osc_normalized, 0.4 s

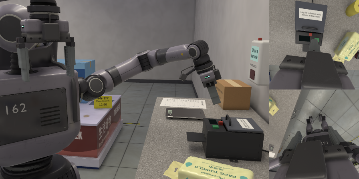R 341 1 1288, 0 0 -100, 0 -100 0, 94. L 368 618 1127, 27 26 -93, 66 -75 -2, 0. Camera 935 -182 1381, -79 58 -22, 59 81 0

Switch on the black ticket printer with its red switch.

[0.000, 0.000, 0.000, 0.000, 0.000, 0.000, -1.00, 0.052, 0.071, -0.111, 0.029, -0.041, 0.095, 0.98]
